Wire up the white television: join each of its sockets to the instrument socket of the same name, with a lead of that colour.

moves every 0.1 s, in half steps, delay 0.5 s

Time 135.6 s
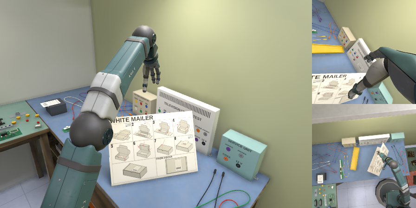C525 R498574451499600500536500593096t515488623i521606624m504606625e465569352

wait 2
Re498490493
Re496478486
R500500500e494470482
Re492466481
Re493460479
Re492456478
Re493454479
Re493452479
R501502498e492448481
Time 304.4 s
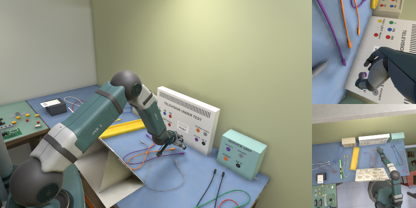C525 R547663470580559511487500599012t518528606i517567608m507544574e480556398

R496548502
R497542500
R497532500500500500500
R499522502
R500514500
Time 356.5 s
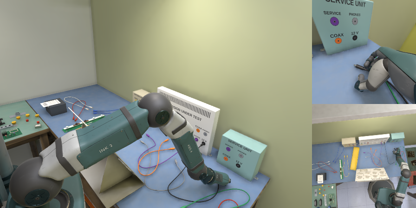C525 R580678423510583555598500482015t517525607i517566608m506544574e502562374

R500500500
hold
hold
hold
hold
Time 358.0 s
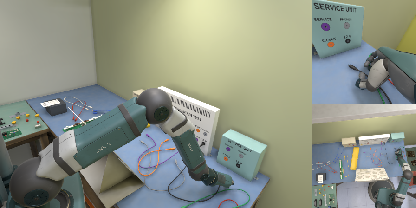C525 R582675418512583555598500479012t517528606i517566607m506544574e502560372

R514514531508502499500
R509516520
R506518512504500498500
R502518507
R499516502
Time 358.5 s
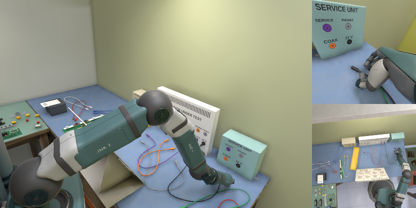C525 R583676422513581557598500478012t517528606i517566607m506544574e503564374

hold
R501504498
hold
hold
R498502499t500505500i500496500
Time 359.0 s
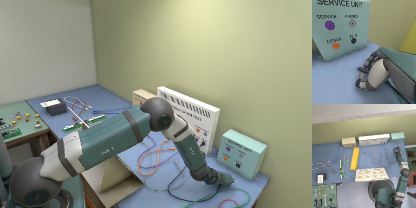C525 R585681426514579560597500477012t517528606i517566607m506544574e504569376

R497500500
R496500502i501496500
R496500502i501496500
R496500502t500501500i501496500
R496500502t500501500i500496500
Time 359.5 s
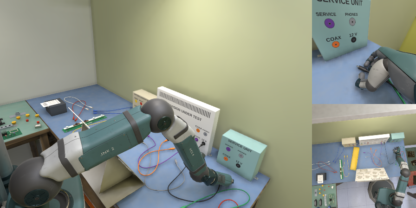C525 R585681426514579560597500477012t518528606i517566607m506544574e504569376

Rt500502500i499500500
Rt500503500
R500500500507504498500t500503500
R501500498514508496500t500503500
R501502498517510495500t500503500
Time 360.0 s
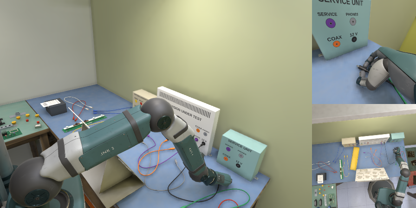C525 R584681426514579560597500478004t518533606i519560607m506544574e504569376

R503502500517510495500t500499500i500499500m500500499
R503504500512506497500m500500498
R501508498t500499499m500500497
hold
Ri500499500m500500498
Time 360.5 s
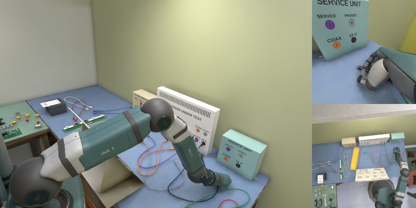C525 R584681427518574565597500474000t518537606i518560608m506544574e505570377

hold
hold
Rt500503499i501497499
Rt500507497i501494497m500500498
Rt501511494i502491495m500500497
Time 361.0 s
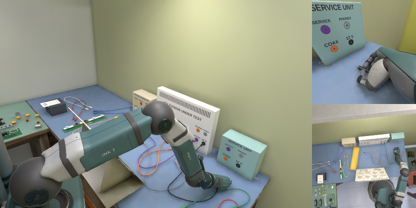C525 R585681427522569569595500470001t518535606i518559607m506544572e505572377

Ri502491495
Rm500500497
R499502502m500500497
R499490502m500500497
R499474502i500490495m500500497
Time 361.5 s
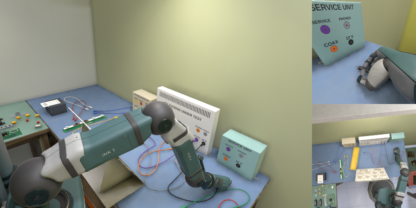C525 R585681427522569569595500470000t518536605i519558607m506544570e505572377

R502458501502502504500
R503452500504504508500t501508497i501492496m500501497
R510462497506510515500t500505498i501495497
R515476497508514522500t500503499i501496498
R518482496511518524500
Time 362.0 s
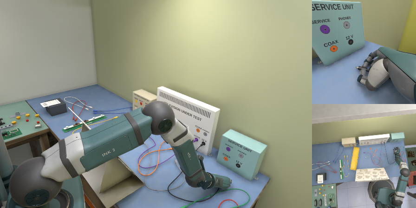C525 R585680426522569569595500470000t518537605i520558607m506544566e504569376

R518486496510520526500
R518488496510520526500
R519488495510520526500
R519488495509522525500t500505498
R519488495509522525500t501505498
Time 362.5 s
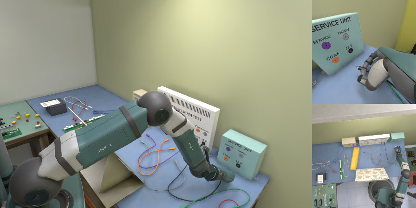C525 R587670426519568571591514462000t518537605i519558607m506545562e502562374

R521492499507520523500i501495497
R526500505505516519500t501506497i501494497
R530512516503510512500t501507497i501493497
R533522526t501508496i501493496
R532520528t501509496i501492496
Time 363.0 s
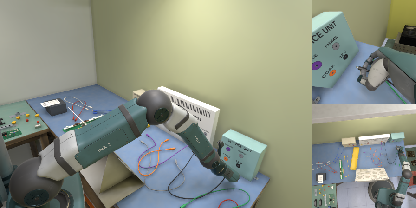C525 R592667425517565574576539448000t518537605i519558607m506545562e502562373

R525514523500500500500t501510495i501490495
R514506511
R505502504i502490494
Rt502508495i502492495
Rt501505497i501495497
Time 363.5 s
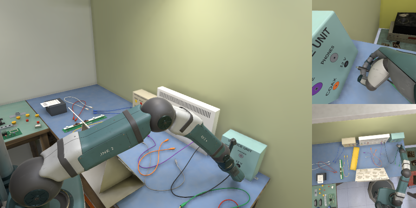C525 R600669430516565574565550442000t518537605i519558608m506545562e506572376

R500500500501500498500t501504498i501496498
R502496504502502497500
R505494509505502497500
R506494512507504495500
R506496512507504495500
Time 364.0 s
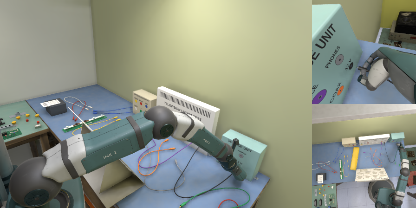C525 R602671432516565575564550442000t518537605i519558608m506545562e506575376

R504500508
R505506504501500498500i501495498
R506508502t501505498
R506508502i501494497
R503508502t501506497
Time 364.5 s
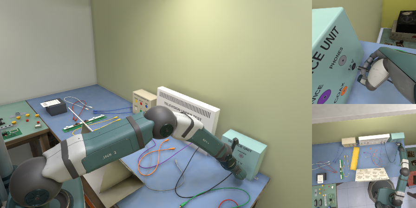C525 R604669434520561577565550443000t518537605i519558608m506545562e506575377

R503508502
R503506502
R503504502
R505502504498500506500t502508497i501493497
R505498504493500512500t502509496i501492496
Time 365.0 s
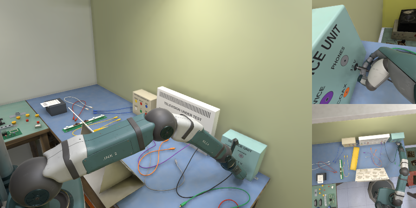C525 R605671435521560577565550443000t518537606i519558608m506545562e507578378

R505492504491498518500t502510495
R503490502490498520500t503511494i501491495
R505490504490498520500
R505490504491498518500
R505492504493500512500
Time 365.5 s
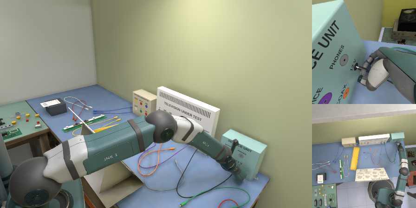C525 R605672436519561577564552443000t517537606i519557607m506545562e507581378

hold
hold
hold
R505496507t505516491i503487493
R505496509t505517490i503486492
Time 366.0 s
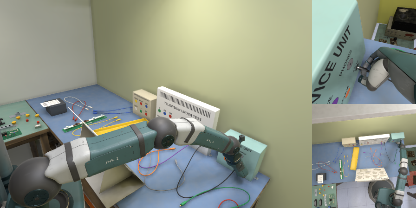C525 R605670436507570571555556439000t517537605i519557607m506545562e508588378

R509496512
R512494514500498500500i503485491
R513496516
R510496513t503516491
R510496513
